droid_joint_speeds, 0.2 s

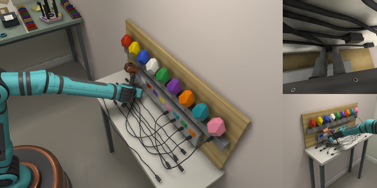R joints -11 14 106 65 40 -92, 829 280 838, 42 67 -62, -85 53 0, 11. Camera 682 -624 1761, 13 68 -72, 98 -18 0

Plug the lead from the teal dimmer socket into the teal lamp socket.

[0.05, -0.20, 0.13, -0.07, 0.07, 0.06, 1.00]
